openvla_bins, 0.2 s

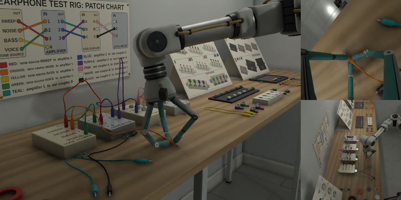R 58 139 814, 21 97 16, -89 12 44, 11, tips 0 -16 164, 9 4 165, -9 4 166. Base. Camera 318, 0 -97 -25

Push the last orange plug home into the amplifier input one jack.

122 111 127 129 123 134 0 128 128 128 128 128 128 128 128 128 128 128 128
